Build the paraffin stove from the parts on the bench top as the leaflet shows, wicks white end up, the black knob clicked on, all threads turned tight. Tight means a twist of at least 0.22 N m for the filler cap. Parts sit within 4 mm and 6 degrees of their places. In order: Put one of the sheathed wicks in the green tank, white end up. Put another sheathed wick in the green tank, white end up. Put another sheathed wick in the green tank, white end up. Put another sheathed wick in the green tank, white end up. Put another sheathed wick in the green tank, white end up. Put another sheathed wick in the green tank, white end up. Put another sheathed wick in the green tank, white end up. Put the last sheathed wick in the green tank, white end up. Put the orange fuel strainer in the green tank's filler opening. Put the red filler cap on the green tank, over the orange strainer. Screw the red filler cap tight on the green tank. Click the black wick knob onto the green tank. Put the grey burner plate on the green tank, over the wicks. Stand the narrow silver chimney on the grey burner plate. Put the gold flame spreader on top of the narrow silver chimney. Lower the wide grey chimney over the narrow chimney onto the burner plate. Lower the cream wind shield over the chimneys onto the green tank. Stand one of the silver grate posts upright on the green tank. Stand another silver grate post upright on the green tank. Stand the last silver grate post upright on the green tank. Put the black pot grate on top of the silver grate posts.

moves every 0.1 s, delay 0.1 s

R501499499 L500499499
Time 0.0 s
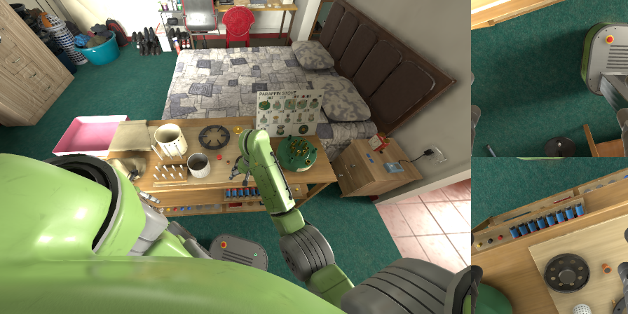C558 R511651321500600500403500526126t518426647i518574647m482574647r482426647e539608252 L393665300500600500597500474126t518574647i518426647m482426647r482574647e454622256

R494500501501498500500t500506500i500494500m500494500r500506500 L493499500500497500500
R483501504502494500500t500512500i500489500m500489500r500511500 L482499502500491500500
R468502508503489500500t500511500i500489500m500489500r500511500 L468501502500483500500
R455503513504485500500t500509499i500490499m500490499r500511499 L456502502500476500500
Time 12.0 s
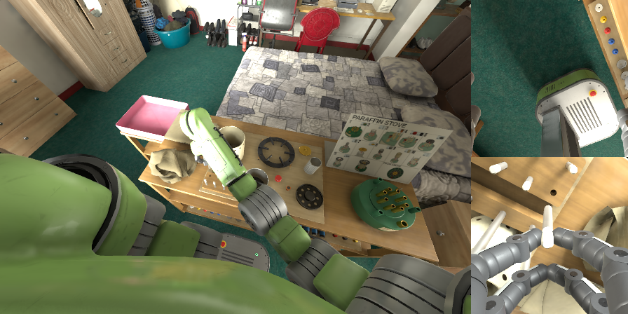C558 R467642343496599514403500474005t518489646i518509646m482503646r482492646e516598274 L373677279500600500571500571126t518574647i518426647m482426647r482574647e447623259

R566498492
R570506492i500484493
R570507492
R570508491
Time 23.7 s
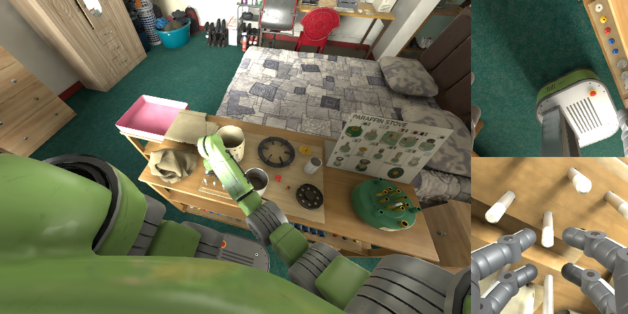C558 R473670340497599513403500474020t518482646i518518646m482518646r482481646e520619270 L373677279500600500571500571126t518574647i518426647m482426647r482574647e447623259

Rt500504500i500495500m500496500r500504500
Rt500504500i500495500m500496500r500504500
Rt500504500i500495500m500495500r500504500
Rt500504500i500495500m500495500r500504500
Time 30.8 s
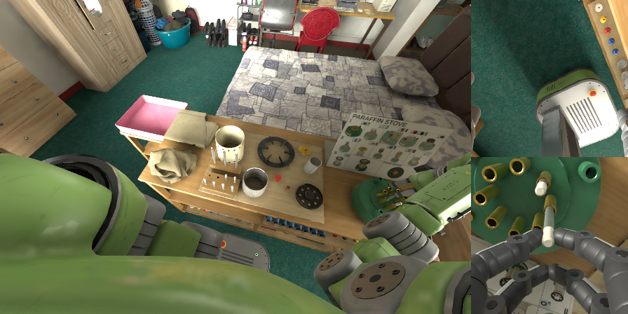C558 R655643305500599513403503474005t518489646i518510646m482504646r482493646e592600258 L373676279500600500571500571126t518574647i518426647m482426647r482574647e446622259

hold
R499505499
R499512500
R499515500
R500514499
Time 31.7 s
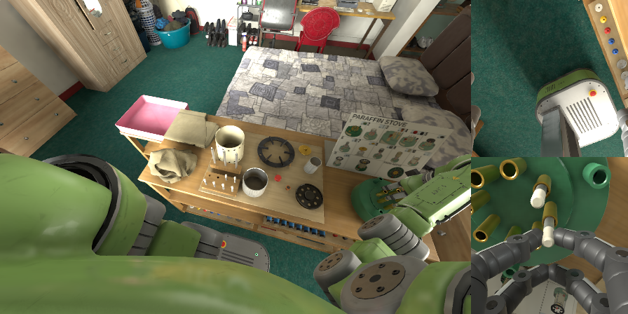C558 R655652305500599513403503474005t518489646i518510646m482504646r482493646e591604258 L373676279500600500571500571126t518574647i518426647m482426647r482574647e446622259

hold
Rt500507497i500489496m500488494r500512495
R500498499t500503499i500496499m500496498r500504498
Rt500499500i500501500m500501500r500499500
Rt500499500i500501500m500501500r500499500
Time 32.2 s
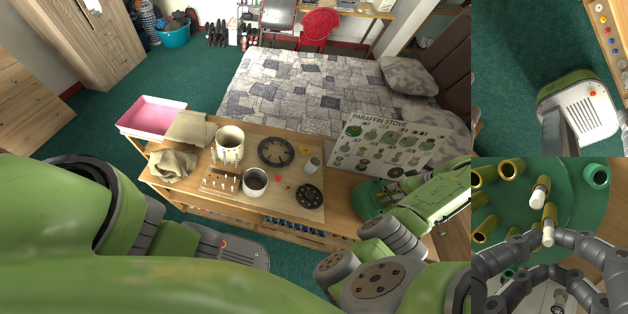C558 R655652305500599513403503474006t518489646i518510646m482505646r482493646e591605258 L373676279500600500571500571126t518574647i518426647m482426647r482574647e446622259

R499499499t500498500i500502500m500502500r500498500
Rt500498500i500502500m500502500r500498500
Rt500494500i500506500m500507500r500493500
Rt500494500i500506500m500511500r500491500
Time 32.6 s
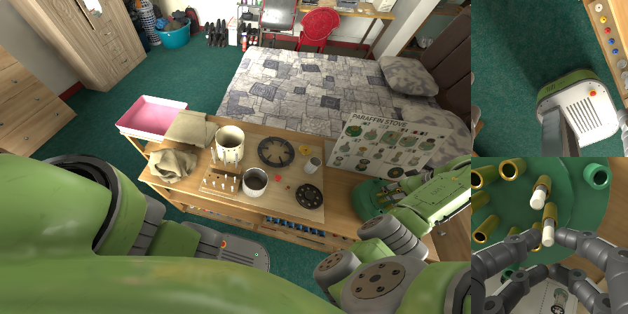C558 R655652305500599513403503474010t518487646i518512646m482507646r482491646e591605258 L373676279500600500571500571126t518574647i518426647m482426647r482574647e446622259

Rt500497500m500510500r500492500
Rt500499500m500507500
R499494499t500497500i500504500m500507500r500494500
R498482499t500492500i500509500m500510500r500491500
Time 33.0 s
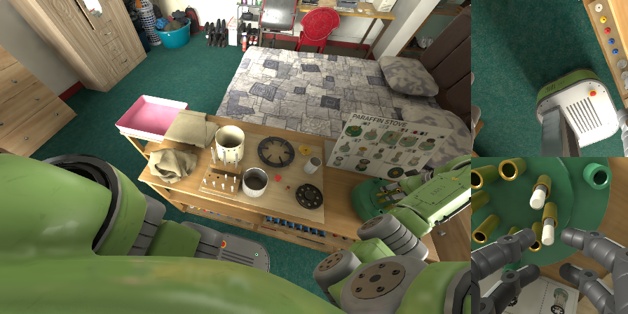C558 R655652305500599513403503474021t518481646i518518646m482517646r482483646e591605258 L373676279500600500571500571126t518574647i518426647m482426647r482574647e446622259

R489473502m500508500
R471472507
R453479512
R439490516
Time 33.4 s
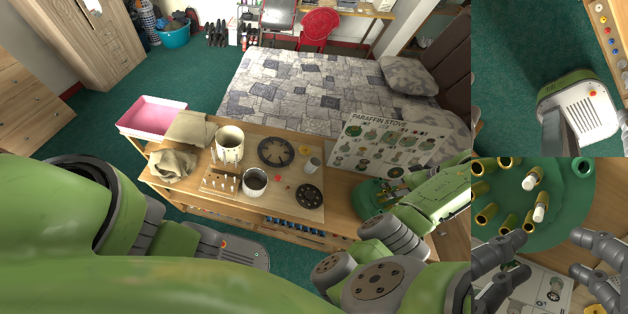C558 R650643307500599514403504474037t518474646i518526646m482526646r482474646e587602258 L373676279500600500571500571126t518574647i518426647m482426647r482574647e446622259

R433498518
R431501519500500502500
R431502518
R430503516
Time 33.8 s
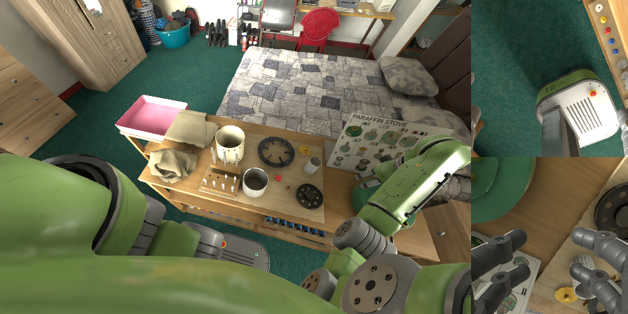C558 R624640314501599514403504475038t518473646i518527646m482527646r482473646e572606255 L373676279500600500571500571126t518574647i518426647m482426647r482574647e447622259

R430504514
R430505512
R430506511
R429507510e479507491
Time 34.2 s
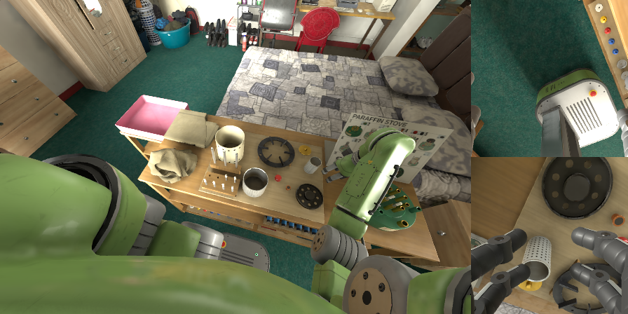C558 R598642320500599514403504475038t518473646i518527646m482527646r482473646e559611251 L373676279500600500571500571126t518574647i518426647m482426647r482574647e447622259

R429507508
R429507507500499502500
R429509506
R430509505500500502500
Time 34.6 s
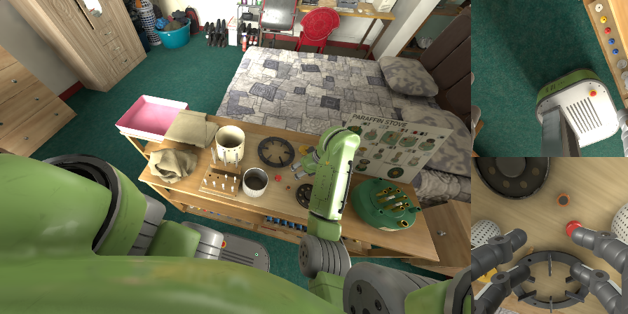C558 R564645325500599514403503474038t518473646i518527646m482527646r482473646e551615248 L373677279500600500571500571126t518574647i518426647m482426647r482574647e447623259

R430509504
R429509504
R429510504
R430511504
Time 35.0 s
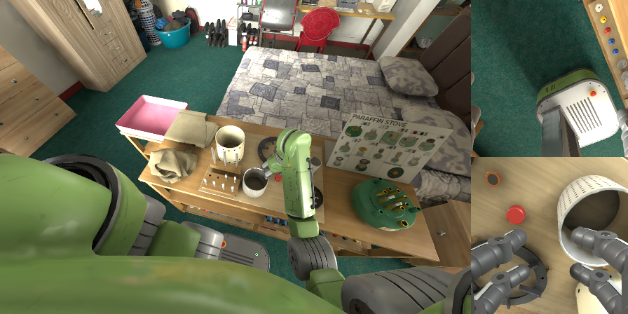C558 R534649328500599513403503474038t518473646i518527646m482527646r482473646e545619250 L373676279500600500571500571126t518574647i518426647m482426647r482574647e447623259

R430512506500500502500
R431512508
R435513510
R442515513501499503500
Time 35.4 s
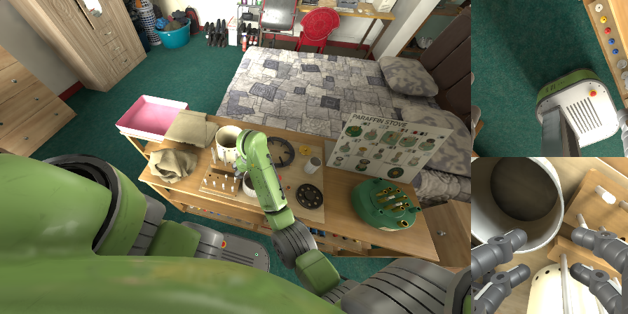C558 R509653330499599513403502475038t518473646i518527646m482527646r482473646e536621258 L373677279500600500571500571126t518574647i518426647m482426647r482574647e447623259

R455514514
R471512513
R485508509
R495504503
